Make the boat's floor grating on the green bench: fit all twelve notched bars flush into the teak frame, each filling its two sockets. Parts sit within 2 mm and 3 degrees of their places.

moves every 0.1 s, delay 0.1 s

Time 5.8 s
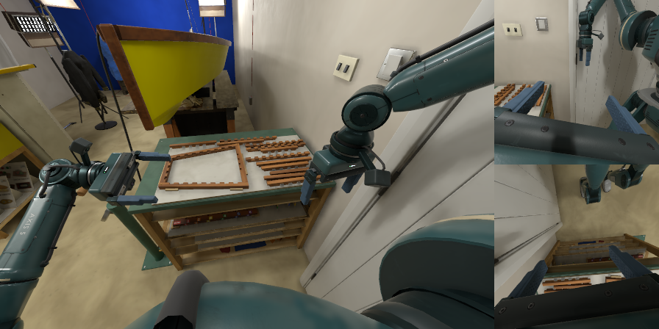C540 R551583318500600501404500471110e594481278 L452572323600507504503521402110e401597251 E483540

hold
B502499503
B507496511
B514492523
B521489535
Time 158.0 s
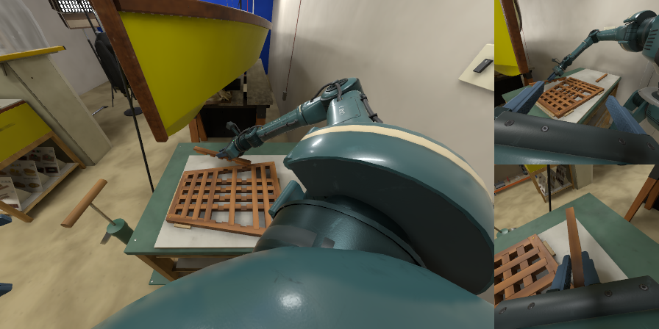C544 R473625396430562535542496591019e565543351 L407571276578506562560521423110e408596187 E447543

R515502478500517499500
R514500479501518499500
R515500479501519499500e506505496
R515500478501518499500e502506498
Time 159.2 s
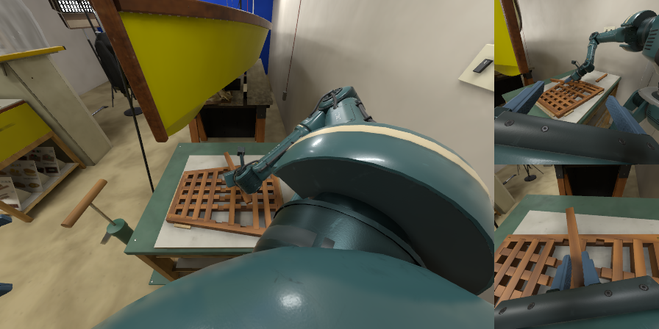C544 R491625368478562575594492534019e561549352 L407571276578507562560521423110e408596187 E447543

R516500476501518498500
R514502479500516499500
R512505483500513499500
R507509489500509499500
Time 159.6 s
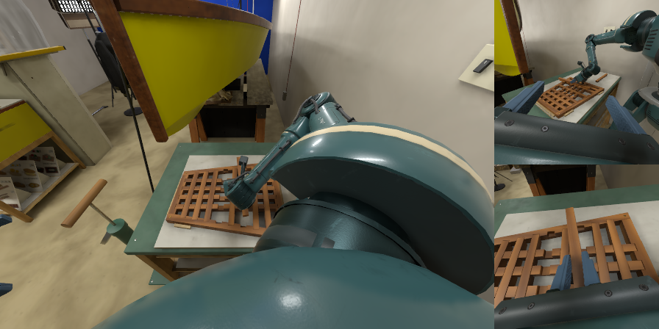C544 R498626358499562578599490509019e551554354 L407571276578507562560521423110e408596187 E447543

R503513495
R501512499
R500507500
R500502500500500500500
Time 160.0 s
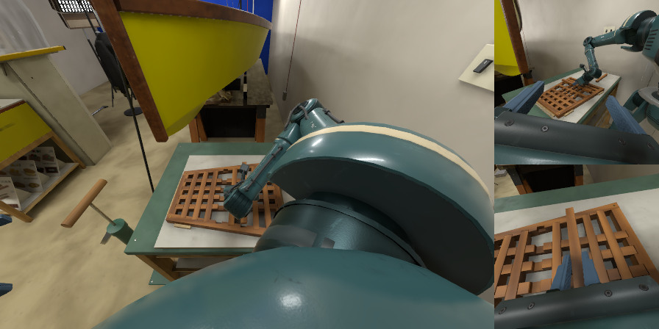C544 R500630355506562578599489501019e546558355 L407571276578507562560521423110e408596187 E447543

hold
hold
R500501501
R500502501
R500504501
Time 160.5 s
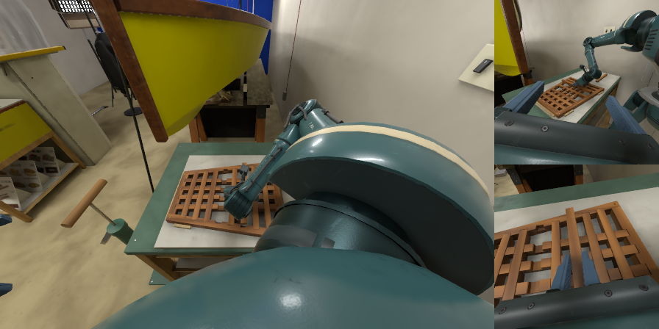C544 R500631355506562578599489501019e546558355 L407571276578507562560521423110e408596187 E447543

R500505500
R500506500
R500507499
R500507500
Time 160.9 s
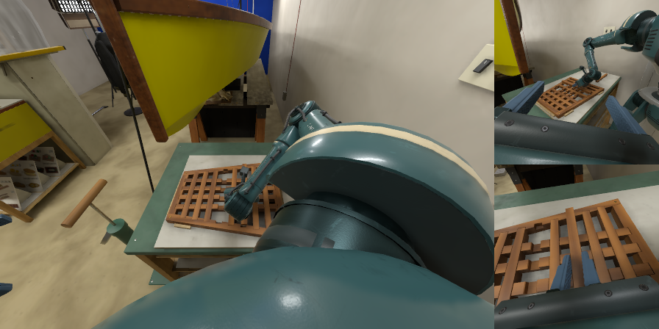C544 R500634355506562578599489501019e545560355 L407571276578507562560521423110e408596187 E447543

R500506501
R499504500
R499502500
R499501500
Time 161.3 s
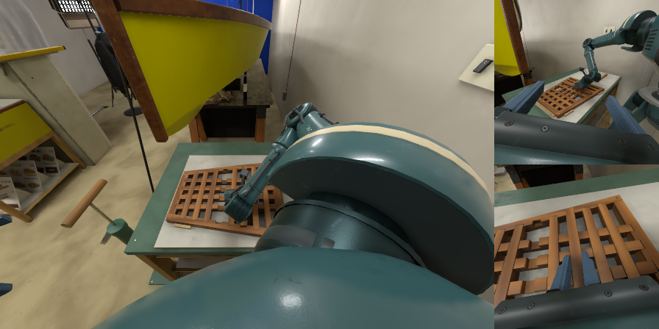C544 R500636356505562578599489501019e544560354 L407571276578507562560521423110e408596187 E447543

R499501500
R499501500500501501500
R499502500500500502500
R500503500500500504500
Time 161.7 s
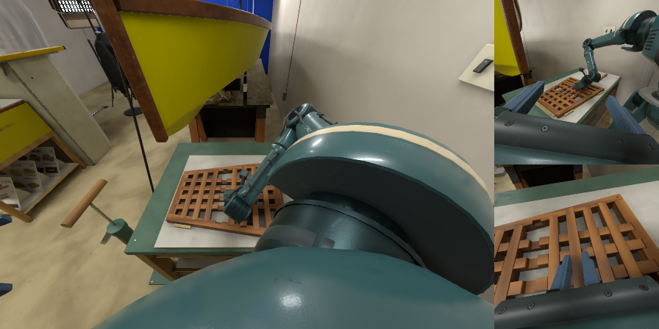C544 R500636356506562578600490501019e543561354 L407571276578507562560521423110e408596187 E447543

R500504500500500506500
R500505500500500506500
R500504500500500505500
R500503500500500503500
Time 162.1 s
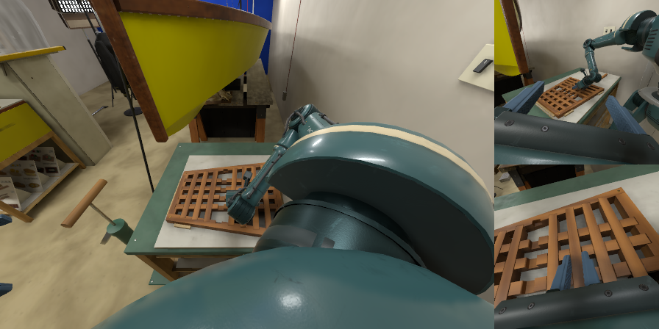C544 R500638356500562578600499501019e546561354 L407571276578507562560521423110e408596187 E447543

hold
hold
R500501500500500500511
hold
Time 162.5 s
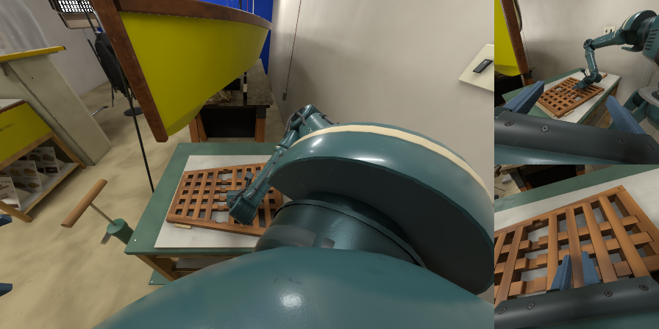C544 R500638356500562579600500501020e546561354 L407571276578507562560521423110e408596187 E447543

R500500500
hold
R500499500
R500495500
R501488500
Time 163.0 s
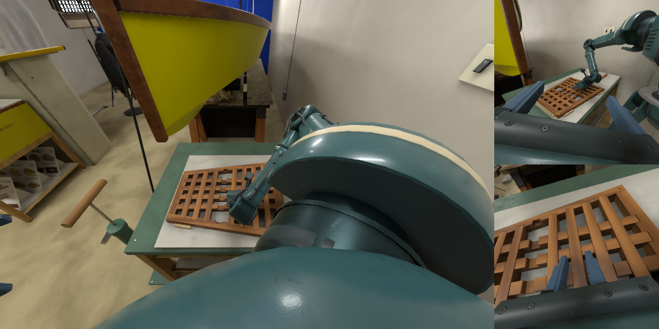C544 R500638355500562579600500501030e546561354 L407571276578507562560521423110e408596187 E447543

R506478501499502500500
R514471501499506500500e518481501
R525476502499512500500e520485498
R534488503498516500500e523490495
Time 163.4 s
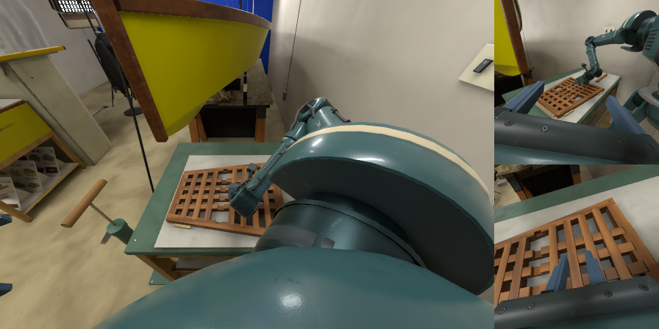C544 R506627356507563577600500491030e553555354 L407571276578506562560521423110e408596187 E447543

R539496503497518500500
R541499502498519501500
R541501501498519501500
R540501500498519500500
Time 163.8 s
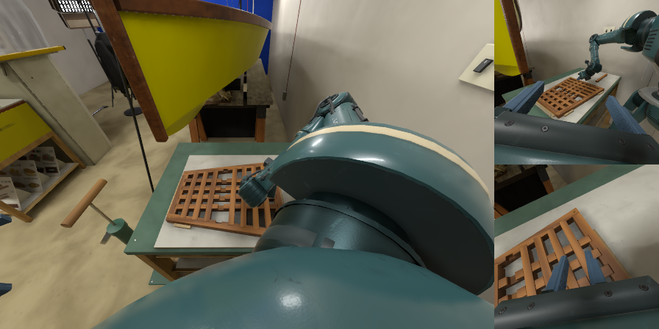C544 R521626357524566572595500468030e562552351 L407571276578506562560521423110e408596187 E447543

R540501498498520500500
R540500497499520500500
R540500496499519501500
R540500494499519501500
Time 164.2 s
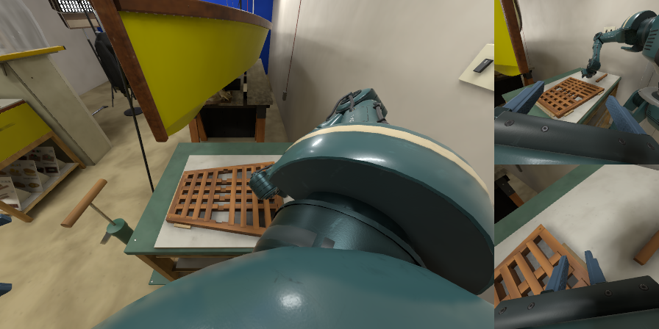C544 R541626356545568558579500439030e574547345 L407571276578506562560521423110e408596187 E447543

R540500492499519500500
R539501491500519500500
R539501490500519500500
R540500488500520499500
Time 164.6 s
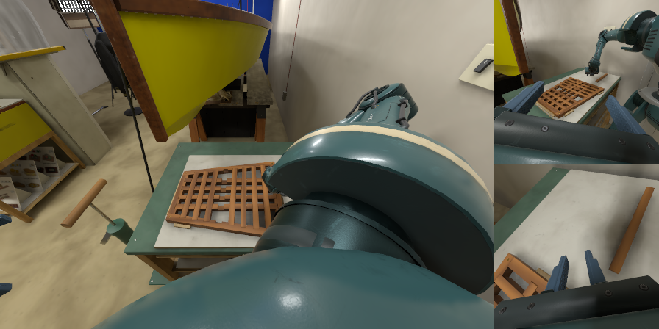C544 R556627352557568545562500421030e581544341 L407571276578506562560521423110e408596187 E447543

R539500486500519499500
R538500485500519499500e520492481
R538500484500519499500
R538500483500519499500
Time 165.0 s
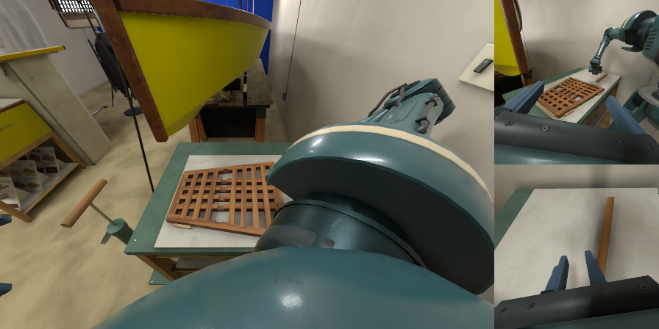C544 R573627347569567527537500407030e589539333 L407571276578506562560521423110e408596187 E447543

R539501482500519498500
R537503483500519498500
R531505485500516499500e509496486
R523506488500512499500e506498491
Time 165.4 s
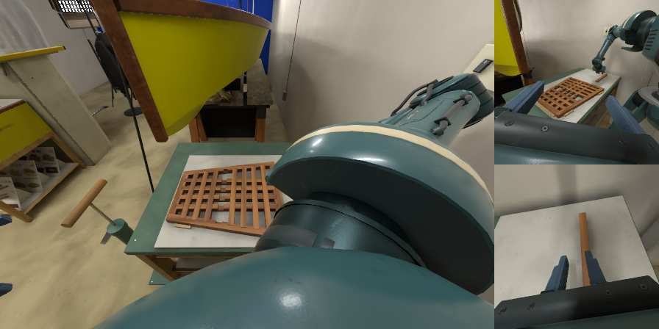C544 R589627339575566507509500400030e596535326 L407571276578507562560521423110e408596187 E447543

R512505493500507499500e503499497
R505502497
hold
hold
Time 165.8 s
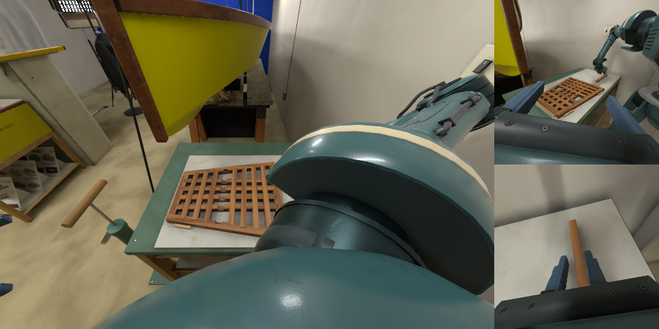C544 R594629336576565500500500400030e597535323 L407571276578507562560521423110e408596187 E447543

hold
R500502501
R500505501
R501510500
R501515500e489501516
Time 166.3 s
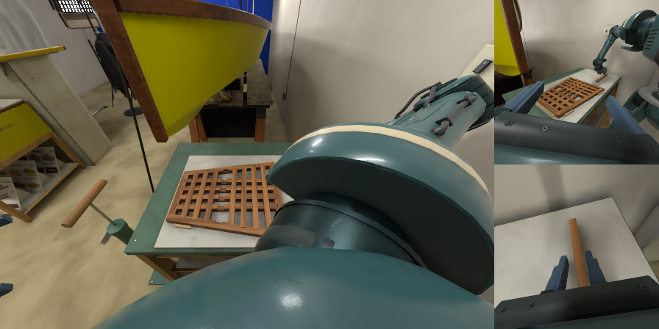C544 R594631337576565501501500400030e597535324 L407571276578507562560521423110e408596187 E447543

R500517500e485502520
R499515500e485504518
R500510500
R500505500
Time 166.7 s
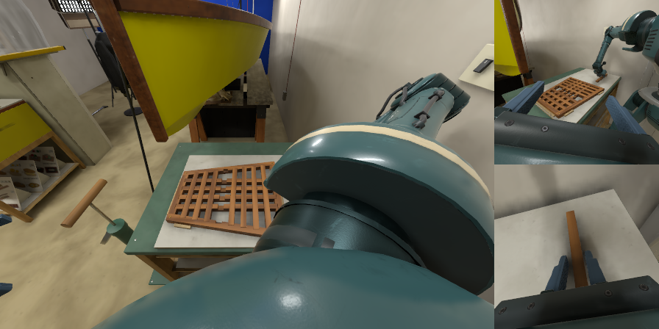C544 R594637337576565501501500400030e591537331 L407571276578507562560521423110e408596187 E447543

hold
hold
R500500500500500500470
hold
hold
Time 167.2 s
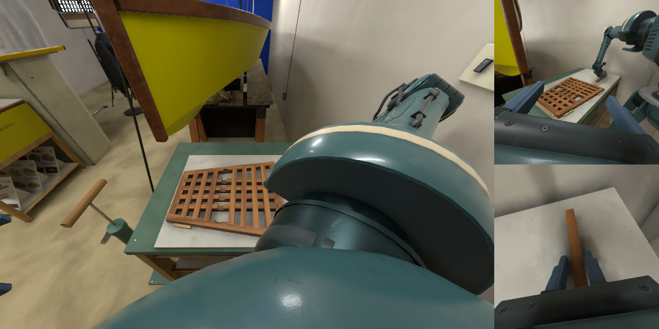C544 R594638337576565501501500400028e590537333 L407571276578507562560521423110e408596187 E447543

hold
R500499500
R500494500
R499488500
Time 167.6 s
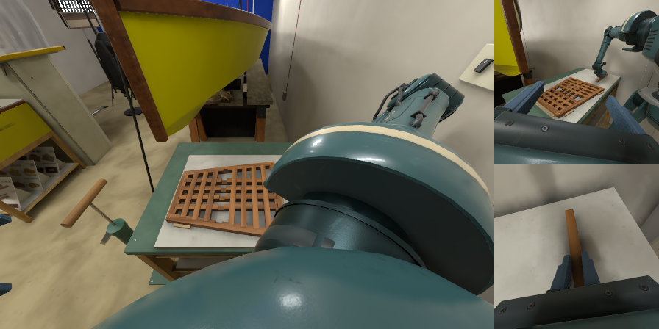C544 R594638337576565501501500400019e590537332 L407571276578507562560521423110e408596187 E447543

R496478501500499500500
R491470502500496500500
R479475504500491500500
R465485507499486499500
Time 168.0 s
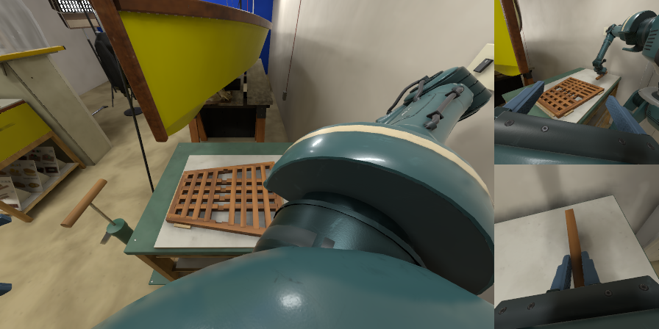C544 R592629337576565502503500400019e594533327 L407571276578507562560521423110e408596187 E447543

R457494509499482499500
R453499509499481500500
R452500508499481500500
R451500509499480499500
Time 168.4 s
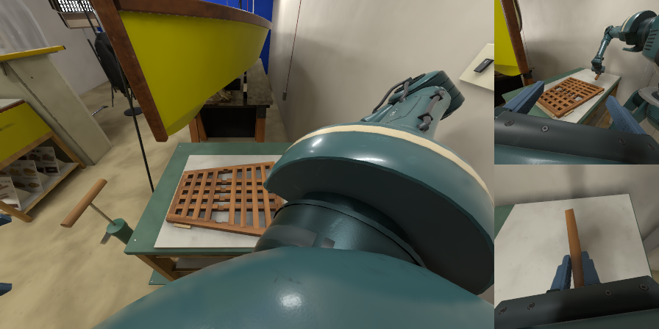C544 R575625340573565520527499404019e588537334 L407571276578507562560521423110e408596187 E447543

R451500509498480499500
R451500509499480499500
R451500509499480499500
R451500509499481499500e465518518
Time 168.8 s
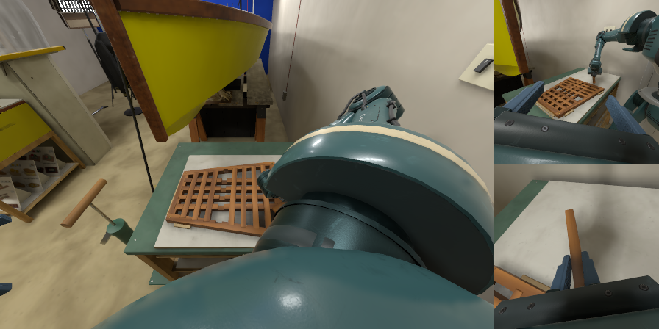C544 R553625344565565539554496416019e575547345 L407571276578507562560521423110e408596187 E447543

R450500509499481500500e463514516
R450500509499480500500
R450500508499480499500
R449500508499480499500
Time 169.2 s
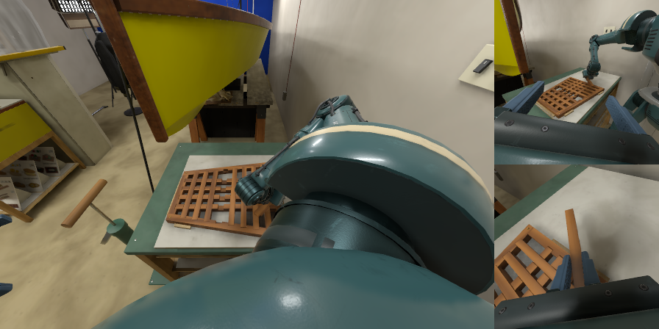C544 R532625348552565555576494435019e560554352 L407571276578507562560521423110e408596187 E447543

R449500508500480499500
R450499507500481499500
R449499507499481499500e467501505
R449500507499480499500
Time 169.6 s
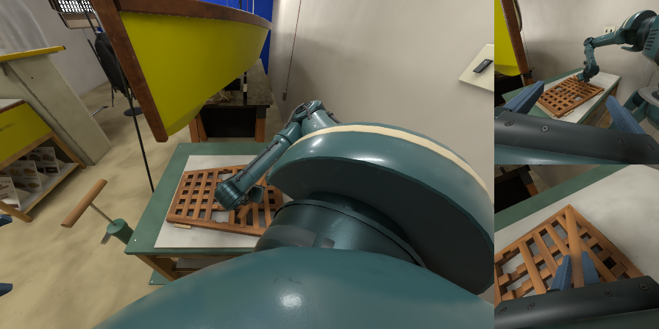C544 R510625351535565568591492460019e545559355 L407571276578507562560521423110e408596187 E447543

R449500507500480499500
R451501506500481499500
R458503505500483499500
R468506503500487499500
